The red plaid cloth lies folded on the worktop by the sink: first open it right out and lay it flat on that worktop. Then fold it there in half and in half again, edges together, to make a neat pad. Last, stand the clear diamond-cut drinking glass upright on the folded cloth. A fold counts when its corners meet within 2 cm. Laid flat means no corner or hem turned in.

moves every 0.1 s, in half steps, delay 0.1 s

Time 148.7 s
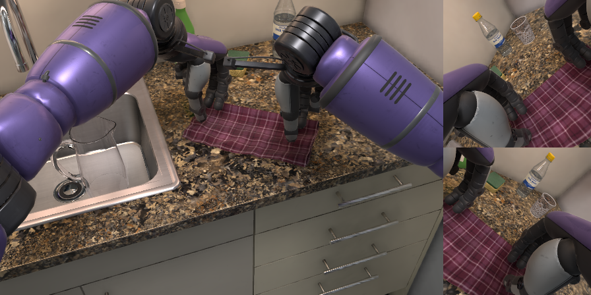C542 R532669453500600498526502597031t526554717i541611719m511611718r483571615l463569603e617636351 L482669475499600498453498412033t526448718i542389720m511388719r483430616l462431604e421593333

R502506501 L503506497
R502518501 L501518496
R501526498e497496503 L499524496
R499528496 L499526496
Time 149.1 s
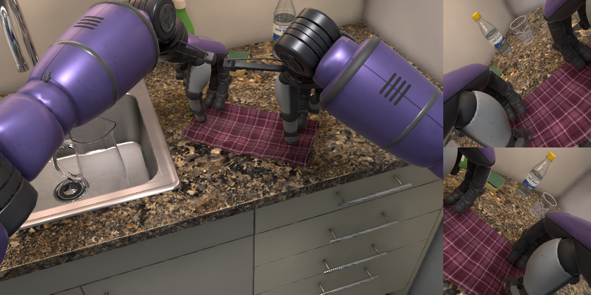C542 R533671453500600498526502597034t526552718i541612719m511612719r483571615l463569604e617636350 L482670475499600498453498412034t526448718i542388720m511388719r483430616l462431604e421593333

R501520496 L501518496
R501508496 L501508496
R501506496 L499504496500500500500
Ri500500501m500501500
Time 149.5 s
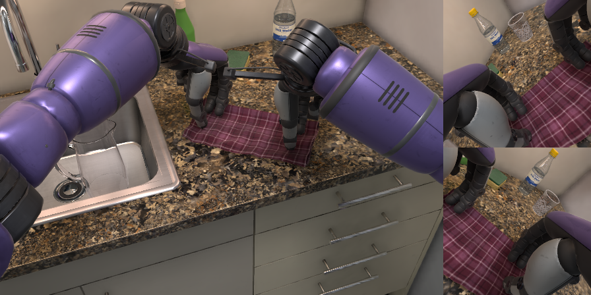C542 R532674453500600498526502597033t526552718i541612719m511611719r483571615l463569604e618637350 L482674475499600498453498412034t526448718i541389719m511388719r483430616l462431604e422595332

L499504496
Rt500505500i500496500m500496500 Lt500493499i500504500m500504500
Ri500495500
Rt500505500i500495500m500496500 Lt500494500i500504500m500504500
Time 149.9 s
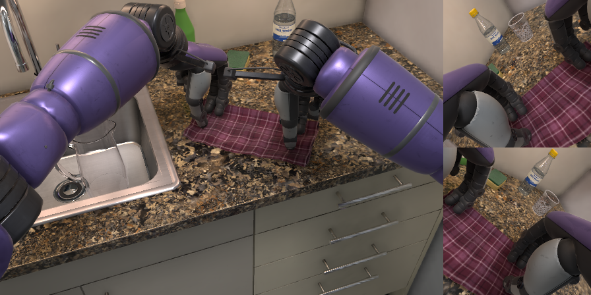C542 R532674453500600499526501597029t526554718i541609719m511609719r483571615l463569604e619637349 L482674475500600498453499412028t526445718i541391719m511391719r483430616l462431604e422595332

Rt500505500i500496500m500496500 Lt500497500i500504500m500504500
Rt500505500i500495500m500496500 Lt500497500i500504500m500504500
Rt500505500i500495500m500496500 Lt500496500i500504500m500504500
Rt500506499i500495500m500496500 Lt500496500i500504500m500504500
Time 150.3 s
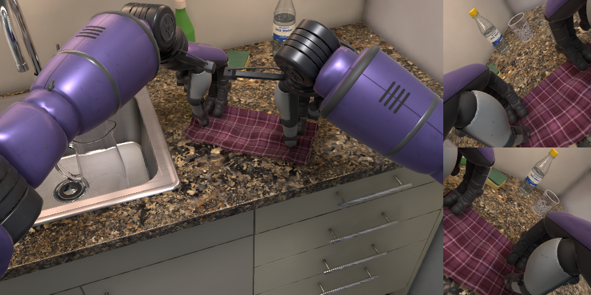C542 R532674453500600498526502597018t526560718i541603719m511604719r483571615l463569604e618637349 L482674475500600498453499412018t527440718i541396719m511396719r483430616l462431604e422595332

Rt500505500i500495500m500496500 Lt500496500i500504500m500504500
Rt500505500i500495500m500496500 Lt500495500i500504500m500504500
Rt500505500i500495500m500496500 Lt500495500i500504500m500504500
Rt500506499i500495500m500495500 Lt500495499i500505500m500504500
